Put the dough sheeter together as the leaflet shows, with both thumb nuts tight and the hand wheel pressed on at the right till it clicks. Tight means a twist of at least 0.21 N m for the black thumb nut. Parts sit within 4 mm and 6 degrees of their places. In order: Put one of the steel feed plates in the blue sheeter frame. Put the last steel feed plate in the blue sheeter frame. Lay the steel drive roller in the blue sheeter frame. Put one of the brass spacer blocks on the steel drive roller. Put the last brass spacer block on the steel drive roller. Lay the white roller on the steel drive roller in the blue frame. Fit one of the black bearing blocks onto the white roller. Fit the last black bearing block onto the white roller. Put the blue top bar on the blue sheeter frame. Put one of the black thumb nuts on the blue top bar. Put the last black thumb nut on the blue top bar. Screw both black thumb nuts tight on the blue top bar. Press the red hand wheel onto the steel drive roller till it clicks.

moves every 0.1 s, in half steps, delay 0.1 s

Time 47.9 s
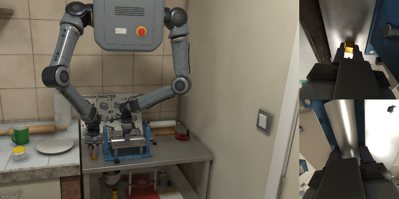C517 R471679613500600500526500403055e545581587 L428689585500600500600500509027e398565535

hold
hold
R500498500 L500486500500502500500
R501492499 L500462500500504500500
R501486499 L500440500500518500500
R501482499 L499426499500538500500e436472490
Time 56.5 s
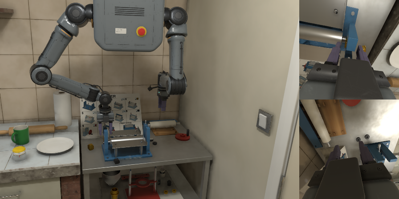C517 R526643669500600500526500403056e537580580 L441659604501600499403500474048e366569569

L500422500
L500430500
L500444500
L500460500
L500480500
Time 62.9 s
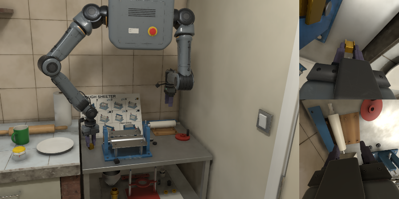C517 R539643694500600500534500406061e550580605 L417685614500600500419500441027e372558579

R496500507500446500500 L500420500
R496500510500440500500 L500410500500504500500e457448490
R495500512500436500500 L500406500e457444493
R495500509500436500500 L504406501500504500500e458446502
R495500509500436500500 L511408502500506500500e462452506
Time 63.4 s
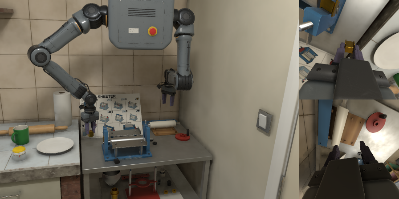C517 R538643696500600500579500438061e549581607 L417661614499600500418500443027e360543578

R495502509500436500500 L526412502499508499500
R495506509500436500500 L543420501499508499500
R496510510500436500500 L561436505500508500500
R496512510500438500500 L575454507500508500500
R496514507500446500500 L574472508501508501500e529548507
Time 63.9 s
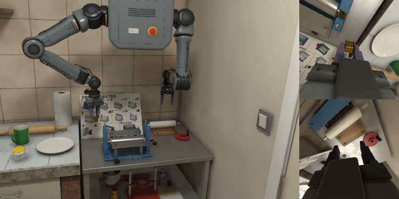C517 R536645699500600500600500495061e548582611 L428640615500600500414500449027e359542578

R496514507500454500500 L567486507500508500500e524552530
R496514507499458501500 L564492505500506500500e517558564
R495516509499458501500 L563494509501506499500e518560590
R496518507500456500500 L567496504500506500500
R496520507500454500500 L568500503499508501500
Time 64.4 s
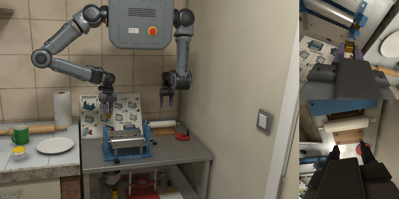C517 R535650701500600499592500539061e550582615 L446637617500600501411500455027e365558597

R495524509500448500500 L579500505500508500500
R493532510501440501500 L594498505499508499500
R495536512501436501500 L599498507500510500500
R495536509500436500500 L601498506500510500500
R492538512500436500500 L595498509500510500500
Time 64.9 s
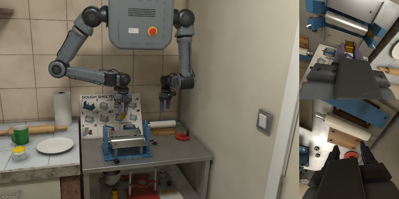C517 R533658703500600500558500582061e558583623 L470637618499600501407500463027e385574614

R492542512499436501500 L595500506499508499500e592540509
R493544510499436501500 L594504508499508499500
R492542512501438501500 L587508509500508500500
R493540510501444501500 L571522506500508500500
R496534507500452500500 L553534505501508499500
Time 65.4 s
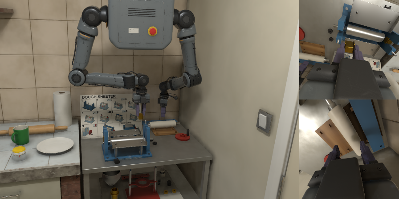C517 R531669707500600500501500600061e569580638 L495639620499600500404499470027e408582614

R496526504500462500500 L530538503
R496520504500472500500 L511534500500502500500
R499510501500486500500 L500520500
L500506500
R500500500
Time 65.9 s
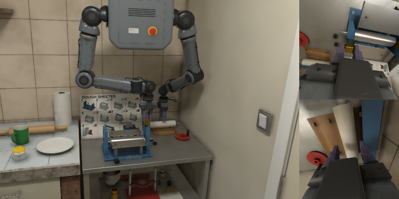C517 R531675708500600500474500597061e571578643 L501647621499600501404500473027e413583611

hold
hold
L500504500
L500508500
L500510500499502499500
L500510500
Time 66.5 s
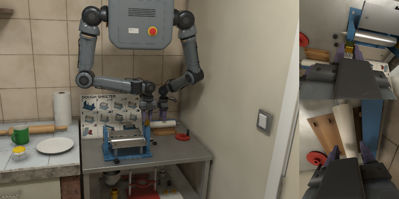C517 R531675708500600500474500597061e571578643 L501648621499600501404499474027e413583611

L500510500
L500510500
L500510500
L500508500
hold
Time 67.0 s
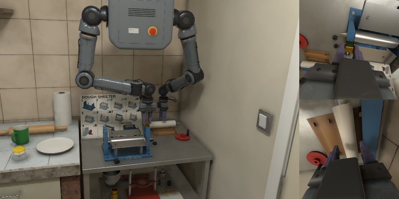C517 R531675708500600500474500597061e571578643 L501652621500600500403500474027e413583608

hold
R500502500 L500502500
R500514500 L500514500
R500528500 L500526500
R497538500 L501534499
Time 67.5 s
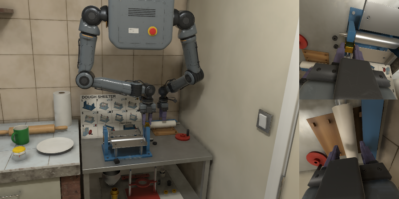C517 R531677708500600500474500597061e570578645 L501654621500600500403500474027e414583607

R499542501 L500540500
R500538500 L500540500
R500534500 L500538500
R500526500 L500532500
R500520500 L500526500e511500488
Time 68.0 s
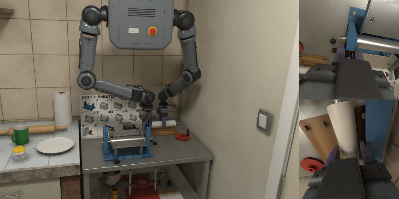C517 R530688708500600500474500597061e566578649 L501665621500600500403500474027e417583604

L500520500e511500488
R500502500 L500516500
hold
hold
hold
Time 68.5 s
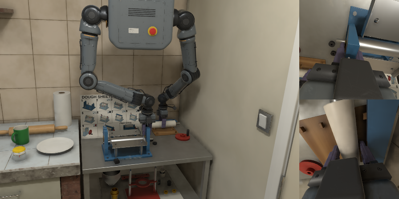C517 R531689708500600500474500597061e566578650 L501669621500600500403500474027e419583602

hold
R500500500500500500460 L500502500500498500521
R500500500500500500460
R500500500500500500460
R500500500500500500460
R500500500500500500490
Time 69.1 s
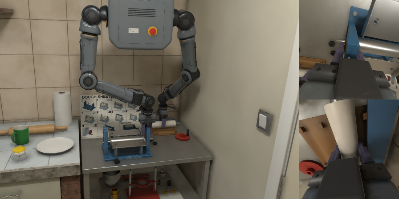C517 R531689708500600500474500597051e566578650 L501669621500600500404500474038e419583602

R500500500500500500490 L500500500
R500490500499500501490 L500486497
R500470500 L501460496
R498450496 L505438483
R498436485 L510426466
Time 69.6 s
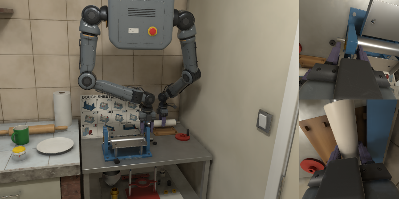C517 R530685707500600500474500597051e567578648 L501663620500600500404500473048e417583603

R496436466 L509424449499492501500
R493438455 L503428438497474500500
R491440451 L493442437496456499500
R489438447 L485462443494444497500
R489438444 L481478450493438496500
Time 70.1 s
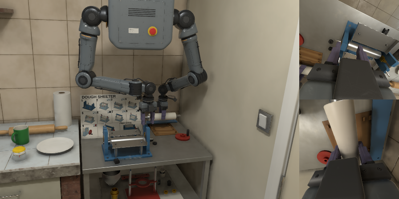C517 R528667695500600500474500597051e574579631 L501644603502600498416501446048e413583612

R489438444e487504431 L480486454493436496500
R489438444e474504427 L479490458494436495500
R489438444e460506425 L479494464495436493500
R488440442e442506419 L477496466495436493500
R488442442e420502407 L477498466497438494500
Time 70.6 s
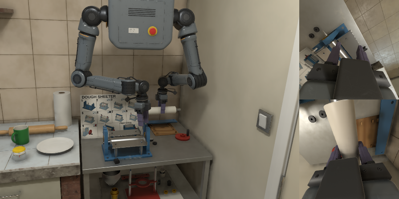C517 R526650679500600500474500597051e566579611 L495642592510599496463500407048e407581609

R486442441e418488400 L479498467498438493500e495502485
R486444438e435478405 L478500468500436492500e493498469
R482448434e461474421 L476500467500436492500e487494452
R476452434e486472435 L476500470501436493500e478486420
R473460432e511474450 L478500471503436494500e473474391
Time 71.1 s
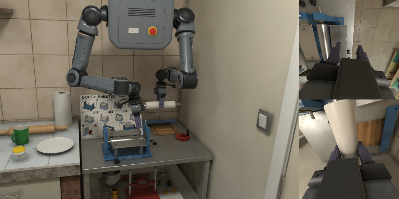C517 R521635662500600500474500597051e553573588 L489641584518598504523500403048e403579597

R469468428e534478466 L476500470504436493500e471462384
R465474429e553484487 L475500471505438494500e476454388
R459482429e560492506 L473500473505438494500e483448395
R457490428 L473500473507436493500e492442400
R456494427e567504545 L472502471508436494500e502440407
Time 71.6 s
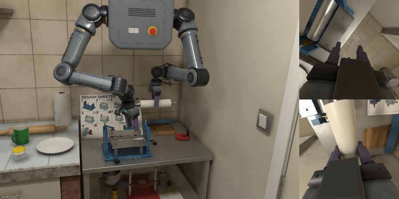C517 R511630643500600500475500597051e568569586 L481641576517597519575500434048e397566568

R455496428e556510557 L472504471508436497500e514440415
R457500428e526514551 L472506474508436497500e522442423
R455502428e500518541 L468510473507436498500e526458442
R450504430 L466514472507436498500e531472461
R449510437e482526552 L469522477508436500500e541472462
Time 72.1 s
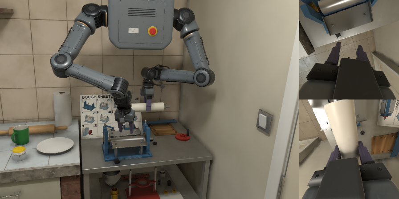C517 R500630625500600500475500597051e576572598 L474643569505595531599500484048e401554552

R442518441e471530561 L467532480508436500500e548476466
R443530453e454530558 L467552489507442501500
R439538466e441530558 L466574499506448503500
R441544481e437528562 L474590514504462501500
R443546491 L483598525
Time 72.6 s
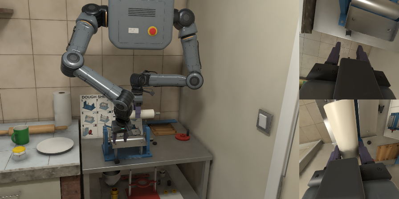C517 R483639611500600500474500597051e563581618 L464660566484592536592500540048e416554547

R449546499 L488594530500496500500
R458542505 L493584529
R466536507 L497570524
R471530508 L496554519
R479518508 L496534510497500500500
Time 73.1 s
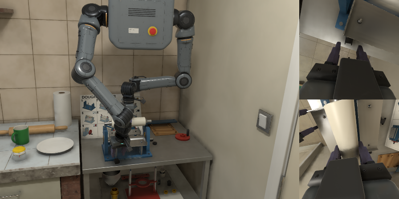C517 R472651612500600500474500597051e550583635 L462682573484592536591500541048e425563556

R492506503 L499514504
hold
L500500500
R499496501
R499500501 L499502501
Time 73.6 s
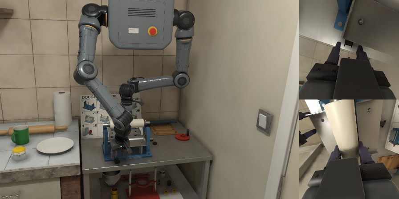C517 R471652613500600500474500597051e549583637 L462684574484592535591501541048e426564557

R500504500501500499500 L499504501
R500506500 L499506501
R499506499 L499506501
R500508500 L497506503
R500508500 L497506503
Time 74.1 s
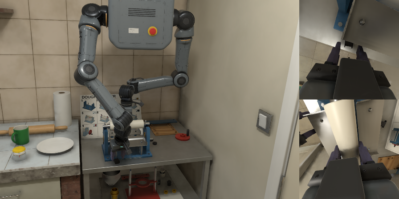C517 R471655613500600500474500597051e548583639 L461685574483592535591501541048e426564557

R500508500 L499508501
R500508500 L501508501501500499500
R499508501 L500506503
R499506499 L497506503
R500506500500498500500 L497506503
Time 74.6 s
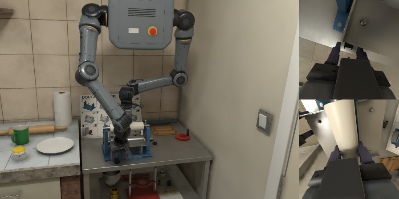C517 R471658613500600500474500597051e547582642 L461687575484592536591500541048e427565558

R501508501 L500506503
R500508500 L500506503
R500508500 L497506503
R499508501 L497506503
R500508500 L500508503
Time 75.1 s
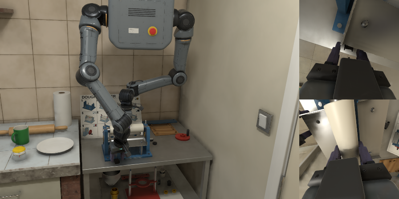C517 R471660613501600500474500597051e546582644 L461689576484592536591500541048e428566559

R500506500 L500506503
R500506500 L499504501
R500508500 L497504500
R500508500 L499504501
R500508500
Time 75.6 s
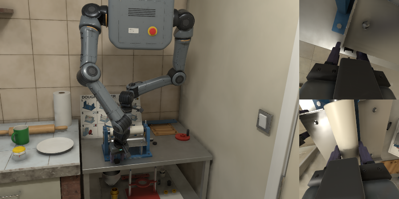C517 R471664613500600500474500596051e544581646 L461690576484592536591500541048e429567560

R500508500 L499504501
R500506500
R500506500 L500504503
R500504500
R500500500
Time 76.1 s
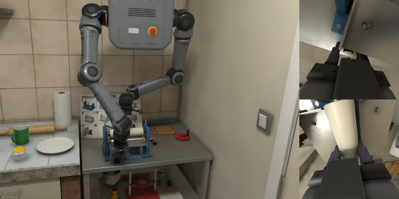C517 R471666613500600500474500597051e543581647 L460691577484592536591500541048e429567561

R500500500
hold
R500496500
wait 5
R499496499500500500521 L499500499500500500460
R499500499 L499500499500500500460
L499500499500500500460
hold
hold
L501500501500500500466
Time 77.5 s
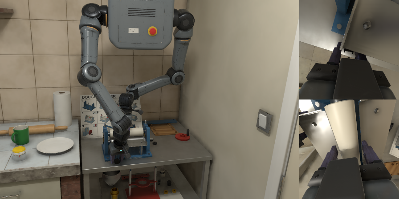C517 R471666613500600500474500597072e543581647 L460691576484592536591500541028e429567561

hold
R501486501 L501488496
R500460500 L505468488
R500436497 L506450479
R498420496 L509438476500502500500
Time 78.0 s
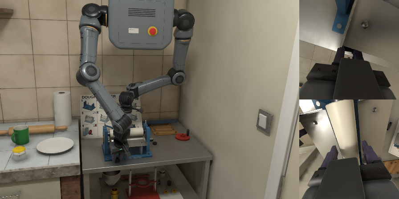C517 R471660613500600500474500596072e547582642 L461686575484592535591500541026e426564557

R507414507 L507430474
R519414520 L507424471500502500500
R544436541 L506420473
R563464558 L506418476501502501500e469466472
R574484571e568484465 L502418483501504501500e467468477
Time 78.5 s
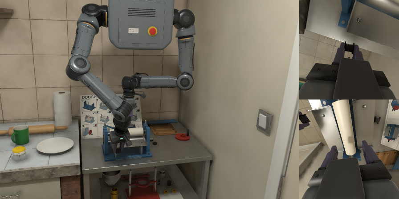C517 R477640618500600500474500597072e559581614 L463666567485593535592500540026e416554547

R575494572 L495418490501506501500e462466479
R575500572 L483426509501506501500
R574502571 L469440531501506501500
R572504572 L457460553503508500500
R574506571 L452480564501508499500
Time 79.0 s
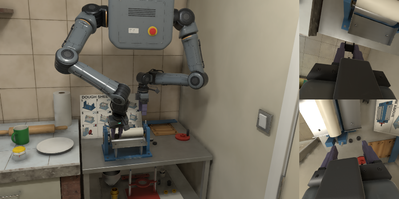C517 R498639638500600500474500596072e573576607 L459646570487592536594500535026e402547545

R574508571 L450496571500508500500
R572508572e503488467 L453504574501506501500
R571508571e489492462 L459508574501506501500
R572510569e468498467 L463510569500504500500
R568510565e454504474 L467512565500504500500
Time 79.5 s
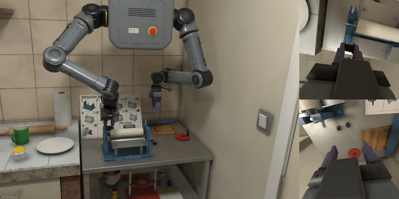C517 R518641657500600500474500596072e570574597 L446646590489592537596500529026e389549552

R559508557e450506481 L474512560500504500500
R549506548e453508492 L482512549
R537504537 L485512540500502500500
R522500523 L491508527
R509500511
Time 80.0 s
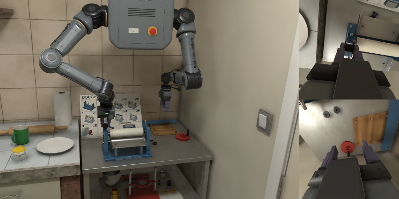C517 R532644670500600500474500596072e558576595 L440649604490592537597500526026e385552558

hold
hold
hold
L500504500503500500500
L501508501
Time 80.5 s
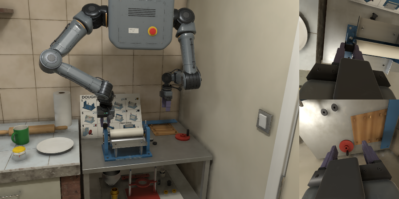C517 R533644671500600500474500596072e558576595 L440650604490592538597500526026e385552558

L501510501503500500500
L501510501
L500510500e502508507
L500512500e500508508
L499512499
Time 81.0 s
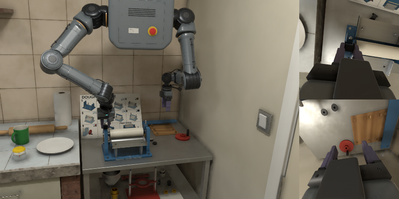C517 R533644671500600500474500597072e558576595 L441652605490591539597500526026e386553559

L500512500
L500510500
L500510500
L500510500
L500512500
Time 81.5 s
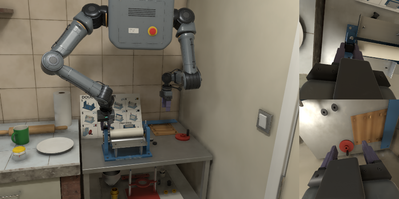C517 R533644671500600500474500596072e558576595 L441656604490591539597500526026e386554560

L500512500
L500510500
L500508500
hold
hold
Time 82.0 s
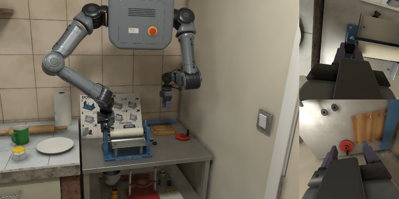C517 R533644671500600500474500596072e559576595 L441658604490591539597500526026e387555560

L500500500
hold
hold
hold
L500500500500500500514
L500500500500500500505
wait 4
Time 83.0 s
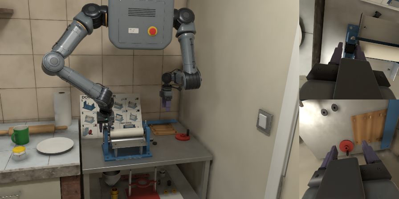C517 R532644671500600500474500597072e558576595 L440658604489591539597500526040e387555560

L503498503
L499478504500502500500
L498454511500506500500
L493436531499516501500
L488430557497528500500
